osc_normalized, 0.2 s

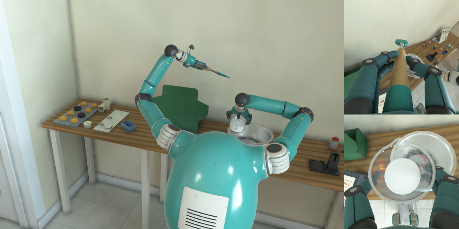R 505 -25 236, 62 7 -78, 3 -100 -6, 94, tips 0 -56 146, 12 57 147, -12 54 147. L 548 214 503, 65 -61 -46, -59 -78 22, 11, tips 0 15 145, 12 -14 146, -12 -13 146. Base. Camera -1079 -153 1027, 85 28 -45, 33 -94 3

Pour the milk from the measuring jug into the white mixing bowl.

[0.033, -0.023, -0.036, 0.048, 0.162, -0.055, -0.26, 0.000, 0.000, 0.000, 0.000, 0.000, 0.000, 0.000, 0.000, 0.000, 0.000, 0.000, 0.000, 0.000, 0.000, 0.000, 0.99, 0.000, 0.000, 0.000, 0.000, 0.000, 0.000, 0.000, 0.000, 0.000, 0.000, 0.000, 0.000]
